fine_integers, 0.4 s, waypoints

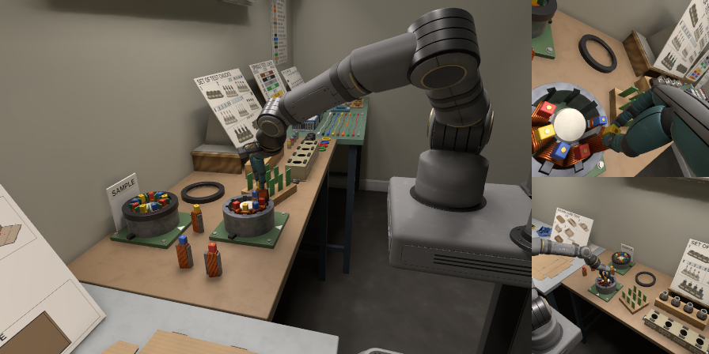R 488 23 942, -2 -3 -100, 62 -79 1, 2, tips 13 27 105, 14 47 106, 6 38 53. Base. Camera 222 745 1274, 30 -87 -38, -95 -31 -5
48786,2301,94184,29488,10183,-415,240,1305,2710,10458,1402,4657,10589,561,3764,5259,0,0,0

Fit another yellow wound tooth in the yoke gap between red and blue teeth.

48799,2212,90661,29496,10188,-401,0,1391,3845,10158,1571,3458,10143,561,3764,5245,7,0,0
